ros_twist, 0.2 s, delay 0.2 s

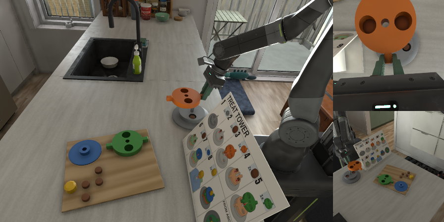R 369 -214 156, 31 5 -95, 16 -99 0, 17. Base. Camera 559 536 697, -3 -76 -65, -100 0 5

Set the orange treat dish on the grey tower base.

twist: {linear: {x: -0.061, y: -0.037, z: 0.000}, angular: {x: -0.01, y: 0.02, z: -0.22}}
gripper: {position: 0.000}
cmd_vel: {linear: {x: 0.000, y: 0.000}, angular: {z: 0.00}}
